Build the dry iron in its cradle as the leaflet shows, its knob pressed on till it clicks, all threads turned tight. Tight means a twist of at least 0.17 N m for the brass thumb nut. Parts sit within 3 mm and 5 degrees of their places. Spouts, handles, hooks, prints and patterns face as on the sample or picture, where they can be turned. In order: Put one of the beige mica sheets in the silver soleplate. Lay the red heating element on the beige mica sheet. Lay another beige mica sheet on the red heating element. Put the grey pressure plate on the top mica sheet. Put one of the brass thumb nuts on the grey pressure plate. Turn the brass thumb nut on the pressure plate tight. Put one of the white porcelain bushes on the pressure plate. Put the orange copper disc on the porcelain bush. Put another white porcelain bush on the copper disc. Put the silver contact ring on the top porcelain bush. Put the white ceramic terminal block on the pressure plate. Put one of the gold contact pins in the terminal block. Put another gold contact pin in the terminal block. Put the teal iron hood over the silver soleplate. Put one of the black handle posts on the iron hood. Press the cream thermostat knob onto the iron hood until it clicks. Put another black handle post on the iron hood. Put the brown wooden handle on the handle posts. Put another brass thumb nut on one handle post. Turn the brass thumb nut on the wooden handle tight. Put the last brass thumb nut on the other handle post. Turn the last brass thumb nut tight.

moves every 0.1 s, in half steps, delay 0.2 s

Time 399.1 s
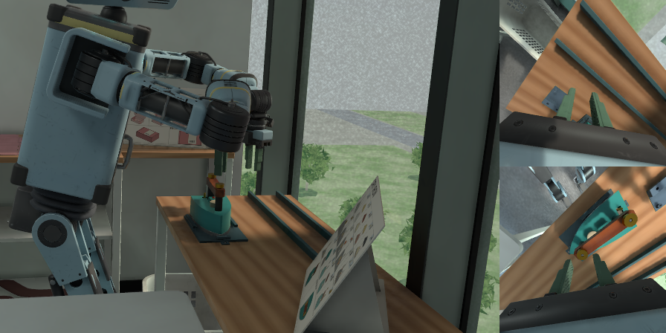C512 R489604701500600500519500598038e493559624 L512618779499600501570502428028e461543831

R500542500
R499542498
R500530500
R500516500
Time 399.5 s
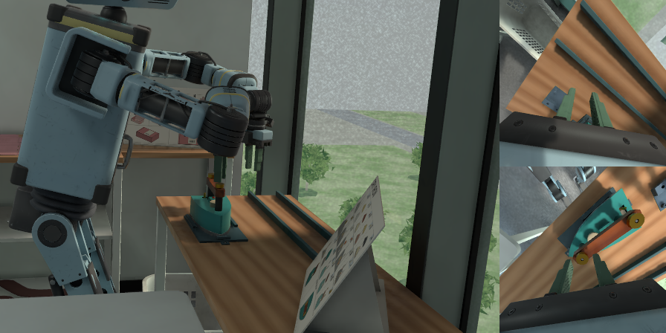C512 R489610701500600500519500598038e492561623 L512618779499600501570502429028e461543831

R500506500
hold
hold
R500500500500500500481
hold
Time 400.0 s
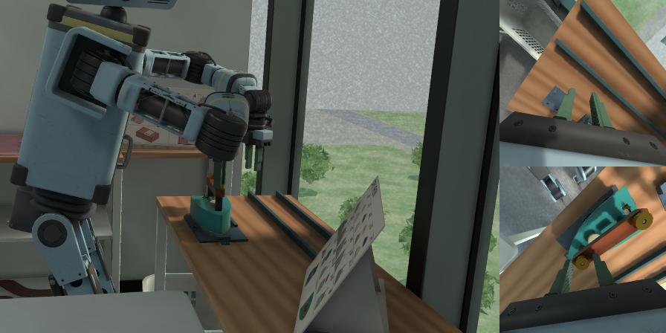C512 R489613701500600500519500598038e492563623 L512618779499600501570501428028e461543831

hold
hold
hold
R501500502502500499495
